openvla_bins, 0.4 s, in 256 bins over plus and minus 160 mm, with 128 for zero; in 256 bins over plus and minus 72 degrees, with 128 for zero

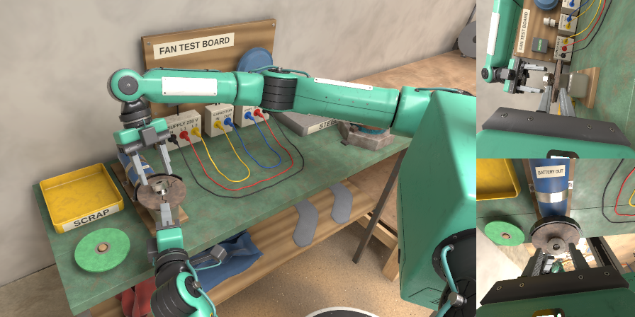R -192 37 776, 24 93 28, 75 -36 55, 53. L -162 121 741, -27 -60 75, -7 79 61, 17. Camera 656, 6 -79 -61

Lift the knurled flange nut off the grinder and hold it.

132 141 132 128 128 128 124 128 128 128 128 128 128 40
